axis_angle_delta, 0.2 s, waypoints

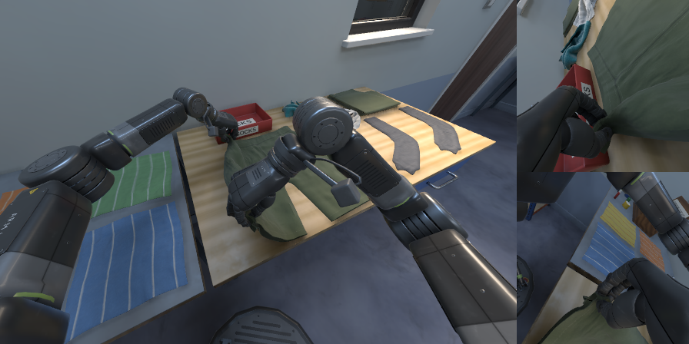R 335 54 941, 2 8 -100, -45 89 6, 0, tips 13 48 121, 22 57 126, 3 57 126, -12 50 122, -28 52 109. L 703 208 862, 21 18 -96, -64 77 0, 0, tips 17 -45 121, 21 -61 126, 4 -58 125, -12 -53 121, -28 -55 110. Base. Head 7 37. Camera 161 12 1267, 68 10 -73, 12 -99 -2

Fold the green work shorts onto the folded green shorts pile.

right position: 2.2 -3.3 3.6; rotation: 0.85 0.53 -0.01 2.4; thumb: 0.7 2.8 -1.7; index: -0.2 -2.3 -1.0; middle: 0.2 -1.3 -0.6; ring: 0.0 -0.1 0.0; little: 0.0 -0.1 0.0
left position: 0.5 -1.0 1.2; rotation: 1.00 0.01 -0.01 0.2; thumb: 0.3 -2.8 -1.7; index: -0.1 2.4 -1.0; middle: 0.0 1.0 -0.5; ring: 0.0 0.0 0.0; little: 0.0 -0.1 0.0
base: 0.0 0.1 0.0
head: 0.1 0.0
